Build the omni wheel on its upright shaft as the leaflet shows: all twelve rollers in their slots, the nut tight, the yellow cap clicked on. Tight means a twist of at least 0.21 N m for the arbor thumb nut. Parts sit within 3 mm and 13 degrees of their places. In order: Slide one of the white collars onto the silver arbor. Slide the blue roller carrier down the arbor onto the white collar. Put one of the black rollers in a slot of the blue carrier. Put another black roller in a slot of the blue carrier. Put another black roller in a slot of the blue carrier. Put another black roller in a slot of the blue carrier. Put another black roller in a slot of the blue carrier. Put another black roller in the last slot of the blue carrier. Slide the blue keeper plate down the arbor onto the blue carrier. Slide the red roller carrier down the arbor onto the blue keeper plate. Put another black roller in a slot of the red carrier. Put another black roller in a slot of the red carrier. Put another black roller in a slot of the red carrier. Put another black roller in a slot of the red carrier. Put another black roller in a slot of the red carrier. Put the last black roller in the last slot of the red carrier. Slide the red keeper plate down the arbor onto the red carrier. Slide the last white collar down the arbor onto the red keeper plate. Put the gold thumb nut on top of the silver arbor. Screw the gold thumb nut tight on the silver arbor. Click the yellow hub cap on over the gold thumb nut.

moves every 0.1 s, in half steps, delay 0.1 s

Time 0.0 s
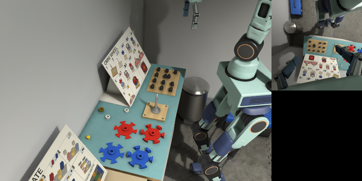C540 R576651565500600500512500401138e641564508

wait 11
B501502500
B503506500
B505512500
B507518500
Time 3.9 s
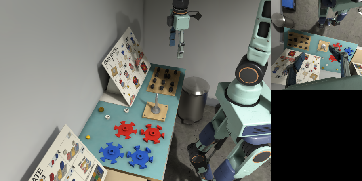C540 R552665519501600500524500403092e620564470

R432582480500468502460
R432582482500468502468
R430584482500468502500
R432584480500468502500
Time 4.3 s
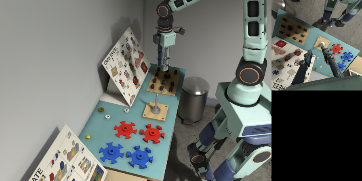C540 R538683515501600500546499411038e604567477

R430584480500468504500
R432582482500468504500
R432582482500468502500
R430582482500468502500
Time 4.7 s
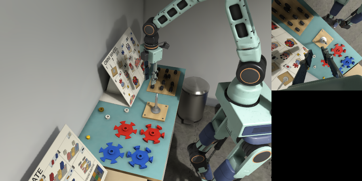C540 R523702510501600500566499425038e586574484

R430584480500468502500
R432584482500468502500
R432582482500468504500
R434582484500470504500
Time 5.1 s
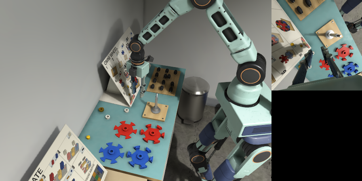C540 R508720506502600500582499443038e568587489

R441580485500476502500
R451570486500482502500
R467554491500490504500
R482536498
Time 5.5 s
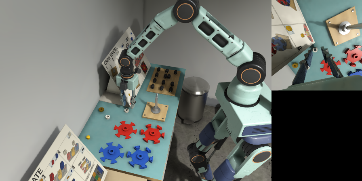C540 R496737503501600500590499457038e555602491

R494518501
hold
hold
hold
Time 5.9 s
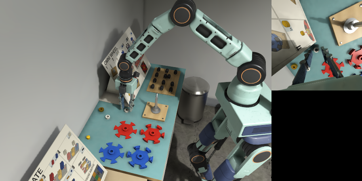C540 R494740503500600500591500458038e552605492

E498502
E483519
E458548
E431579
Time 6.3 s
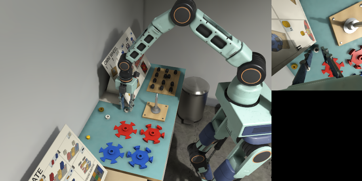C540 R494740503500600500591500458038e552605492

E415596
E417594
E437571
hold
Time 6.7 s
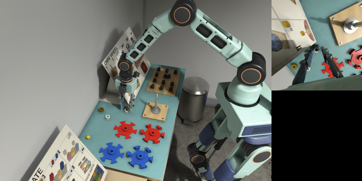C540 R494740503500600500591500458038e552605492

hold
hold
hold
hold
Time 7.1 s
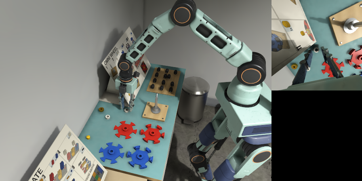C540 R494740503500600500591500458038e552605492

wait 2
R498510501500496500500
R497518499500492500500
R498520501
R498514501500498500500
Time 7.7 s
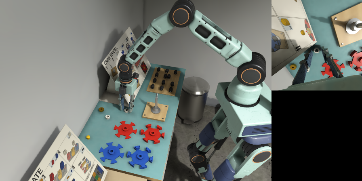C540 R494743503500600500592500461038e551607492

R500508500
hold
hold
hold
R500500500500500500462
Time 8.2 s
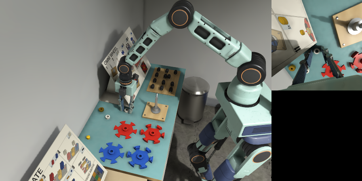C540 R494744503500600500592500461038e550608493

hold
hold
hold
hold
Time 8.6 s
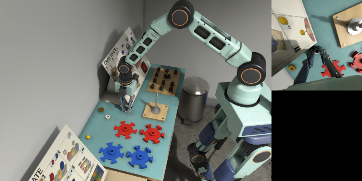C540 R494744503500600500592500461023e550608493

hold
R500488500
R500468500
R504444500500504500500
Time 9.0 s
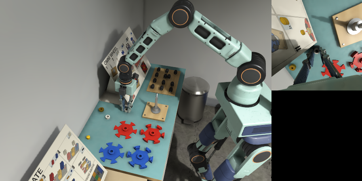C540 R494742503500600500592500461023e551608492

R512422500499510498500
R525410499499512498500
R547414500499512498500
R567426499500514500500
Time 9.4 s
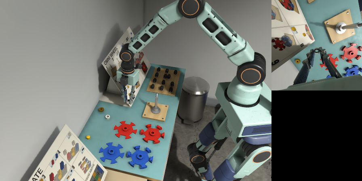C540 R498725503500600500589500455023e558596491

R581442498499514498500
R588452495501514497500
R591456496501514497500
R588462498499514498500
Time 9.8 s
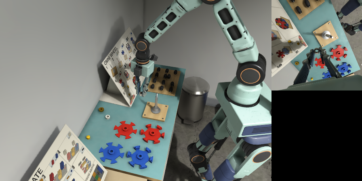C540 R516712502499600500584501445023e574582487

R582470499498512497500
R563484499498508497500
R539502499
R521510499
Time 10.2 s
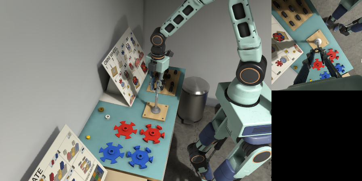C540 R532707501499600499579500439023e588573483

hold
hold
hold
hold
R501518502
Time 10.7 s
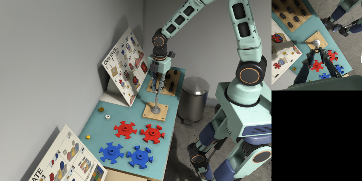C540 R533708501500600499579500439023e589573483

R501536502500502500500
R500540500
R500532500503502501500
R502524499
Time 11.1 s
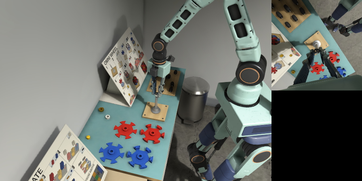C540 R533715502500600499579499438023e584575485

R502522499
R500538500
R501556502500502500500
R501562502
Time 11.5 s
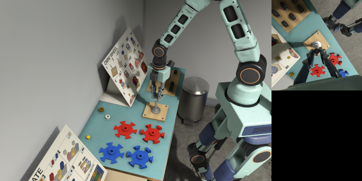C540 R533722501500600500579500438023e580578486

R502560503
R502548503
R501532502
R501516502
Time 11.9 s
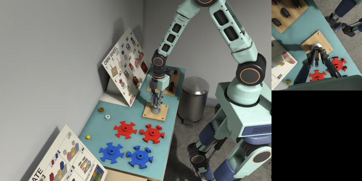C540 R533734501499600500578500438022e571585490

hold
hold
hold
R501498502500500500519
hold
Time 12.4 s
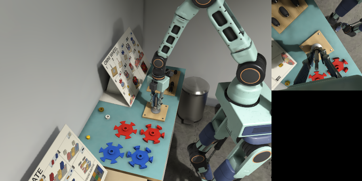C540 R533735501499600500578501438022e569586490

hold
R500500500
hold
hold
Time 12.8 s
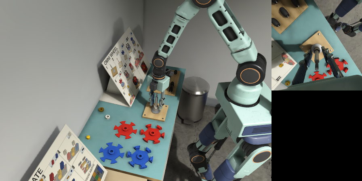C540 R534735502499600500578501438042e570586490

R500488500
R500468500
R499440498499504498500
R499414498499512498500
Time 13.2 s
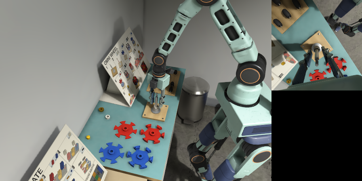C540 R534730502500600500578500437042e572584489

R498400492500520500500
R495398480500526500500
R488420458499528498500
R478452429499530498500
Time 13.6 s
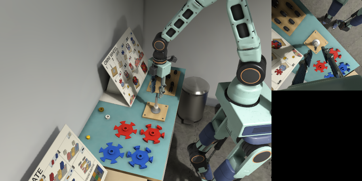C540 R533709498499600500567501426042e586574482

R472492412499530498500
R471526407499528498500
R474544411500528500500
R474550411500530500500
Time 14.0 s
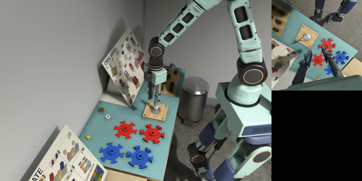C540 R527709480500600500549500413042e585573474

R474548408498530501500
R474548408498528501500
R474548411498528501500
R474548411498530501500
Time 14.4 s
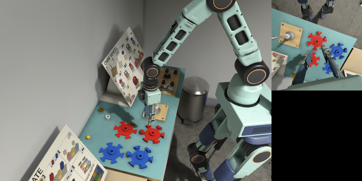C540 R521720460500600500528500404042e574579465

R474548411498530501500
R474548411501530502500
R474546415501524502500
R478544422498518501500
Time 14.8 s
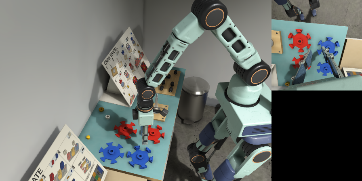C540 R515731440500600501506501400042e565588451

R483536442498512501500
R489528462
R494518483
R499508494
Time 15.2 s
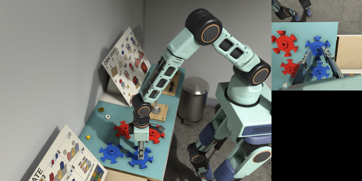C540 R511738429500600501498501400042e560596441

R500502500498500501500
hold
R500498500
hold
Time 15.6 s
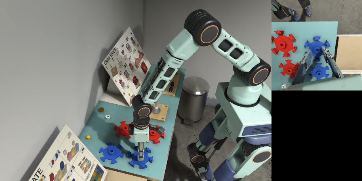C540 R511739428500600500498500400042e559597441

hold
hold
hold
R500510500
R497520499
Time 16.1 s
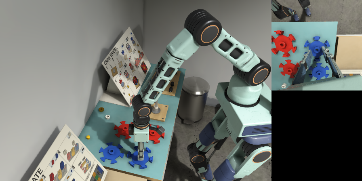C540 R511739428500600500498500400042e559597441

R497522499
R500516500
R500508500
hold
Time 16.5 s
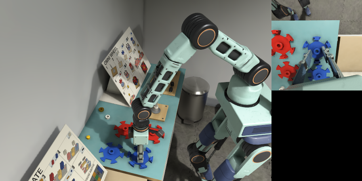C540 R511743428500600500498500400042e557599441

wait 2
R502500499500502500460
R500500500500502500460
R500500500500500500460
R500500500500500500464
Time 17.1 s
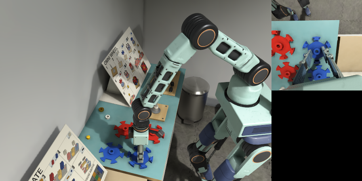C540 R511743428500600500498500400036e557600440

hold
hold
R502490503
R504474510
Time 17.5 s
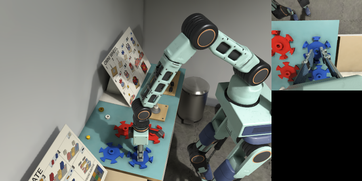C540 R511743428500600500498500400027e557599440

R508458528
R516450556
R523446575
R524450581
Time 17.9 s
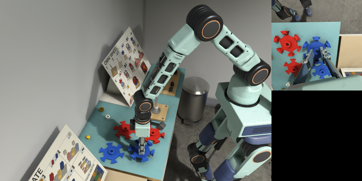C540 R513735435499600500498500400027e561592446

R524452581
R525454583
R526454585
R523454584
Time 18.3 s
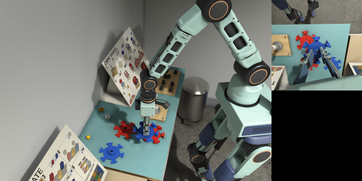C540 R519724453499600499498499400027e570583457

R522452582
R525454583
R525454583
R524454586
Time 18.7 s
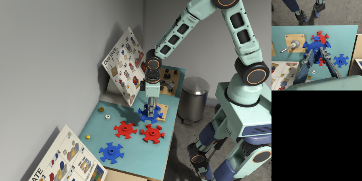C540 R524714471500600499498499400027e579576467

R523454584
R526458585
R523474580
R519498570
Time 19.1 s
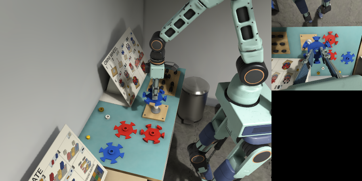C540 R530704490500600499498499400027e589571473

R514516550
R507524524
R502520508
hold
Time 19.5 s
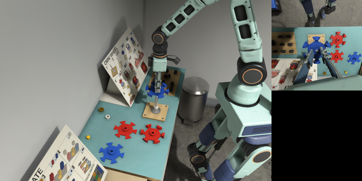C540 R534706501500600499498499400027e588572477

R500502500
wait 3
R500500500
R500502500
hold
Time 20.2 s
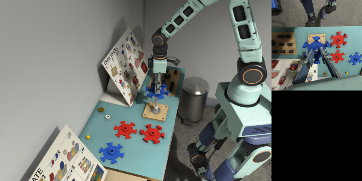C540 R533707501500600500498500400027e587572477

hold
hold
R500516500
R500532500
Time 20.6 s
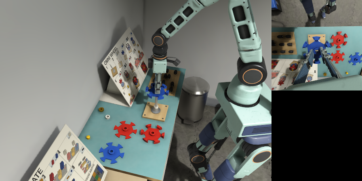C540 R533708501500600500498500400027e587573477

R500536500
R500532500
R500524500
R500520500
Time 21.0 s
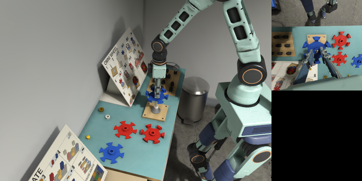C540 R533715501500600500498500400027e582575479

R500528500
R501544502
R501554502
R501554502501502502500
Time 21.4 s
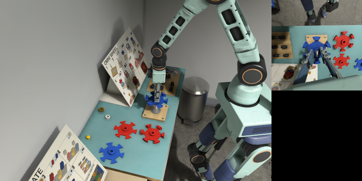C540 R533723501500600500498500400027e577578480

R501542502
R501526502
R501512502
R501504502
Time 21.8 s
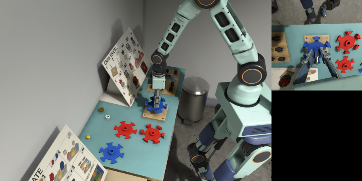C540 R533731501499600500497500400027e570583483

hold
hold
R501500502500500500510
R501500502500500500504
R501496502
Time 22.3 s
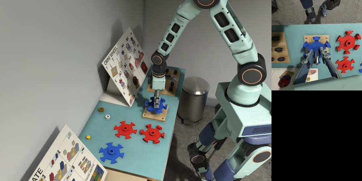C540 R533731501499600500497500400027e570584484

R511482498502498499500
R525470494500494500500
R540474489500482500500
R552488494500470500500
